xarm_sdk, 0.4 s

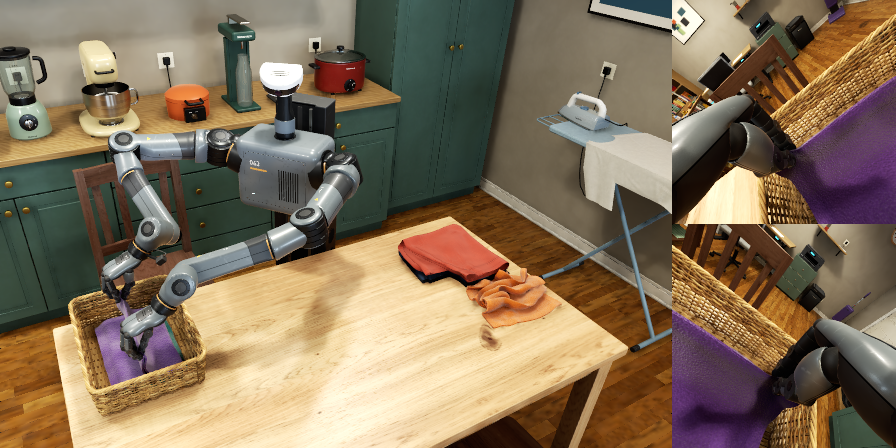R 590 -267 888, 10 -9 -99, 75 -65 14, 0, tips 15 34 124, 24 50 125, 6 52 126, -13 47 121. L 735 -90 885, 11 -8 -99, -75 65 -13, 0, tips 16 -38 124, 24 -53 126, 6 -52 125, -13 -48 121. Base. Camera 1532 722 1915, -80 -29 -53, -36 93 3
right.set_servo_cartesian([590.4, -266.9, 888.1, 172.1, 0.4, 49.2])
right.set_gripper_position(2)
right.move_thumb(14.5, 34.0, 124.1)
right.move_index(23.7, 49.9, 124.8)
right.move_middle(5.6, 51.6, 125.8)
right.move_ring(-12.6, 47.2, 121.3)
left.set_servo_cartesian([734.7, -90.4, 885.2, -172.3, 0.7, -130.9])
left.set_gripper_position(0)
left.move_thumb(16.2, -37.7, 124.5)
left.move_index(24.0, -52.8, 125.6)
left.move_middle(5.6, -51.8, 124.9)
left.move_ring(-12.6, -47.5, 120.8)
base.move(0.0, 0.0, 0.0)

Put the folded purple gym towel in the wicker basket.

right.set_servo_cartesian([608.4, -283.6, 855.8, 168.0, 0.1, 49.2])
right.set_gripper_position(0)
right.move_thumb(21.2, 70.9, 107.1)
right.move_index(21.8, 30.0, 115.0)
right.move_middle(5.6, 38.8, 118.8)
right.move_ring(-13.1, 47.1, 121.2)
left.set_servo_cartesian([753.6, -106.2, 853.2, -168.4, 0.9, -130.9])
left.move_thumb(22.2, -74.8, 106.1)
left.move_index(21.9, -29.1, 114.4)
left.move_middle(5.6, -41.1, 119.0)
left.move_ring(-13.1, -47.8, 120.4)
